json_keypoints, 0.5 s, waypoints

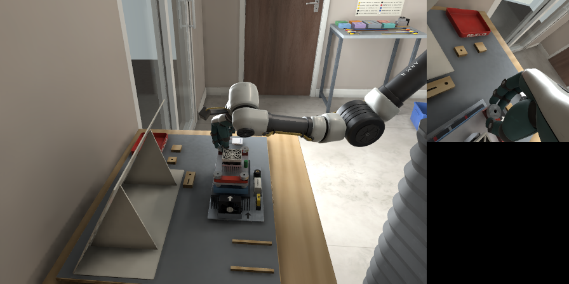R 535 -403 954, 0 1 -100, 23 -97 -1, 19, tips 15 28 124, 24 62 125, 6 61 125, -10 41 65, -21 38 59. Base. Camera 703 396 1466, -15 -84 -52, -98 19 -2
{"arm": {"points": [535.3, -404.1, 1073.7, 531.0, -384.5, 953.8, 539.8, -422.2, 953.6], "thumb": [15.0, 28.0, 124.2], "index": [23.8, 62.1, 125.0], "middle": [6.0, 61.5, 125.4], "ring": [-9.9, 40.6, 65.3], "little": [-21.1, 38.5, 59.1]}, "base": [0.0, 0.0, 0.000]}

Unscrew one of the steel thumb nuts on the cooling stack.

{"arm": {"points": [534.8, -403.4, 1073.7, 526.1, -397.6, 953.7, 543.4, -408.7, 953.6], "thumb": [16.0, 42.2, 121.2], "index": [22.6, 57.0, 122.9], "middle": [5.9, 55.5, 122.4], "ring": [-9.9, 40.7, 61.4], "little": [-20.1, 39.0, 55.2]}, "base": [0.0, -0.1, 0.000]}
